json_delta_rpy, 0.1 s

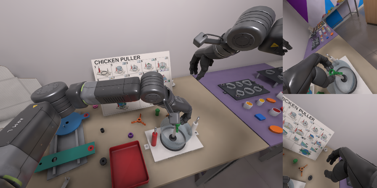R 521 -181 286, 5 1 -100, 98 18 5, 24, tips 15 27 125, 24 67 125, 6 66 126, -10 40 66, -21 39 59. L 383 -114 147, 1 -5 -100, -38 92 -5, 17, tips 15 -31 124, 24 -63 125, 6 -63 125, -10 -42 56, -22 -42 51. Base. Camera 86 5 547, 75 6 -66, 8 -100 0

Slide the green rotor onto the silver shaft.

{"left": {"position": {"x": 0.9, "y": 0.0, "z": -2.1}, "rotation": {"roll": 0.0, "pitch": 0.3, "yaw": -0.5}, "grip": 0.02}}
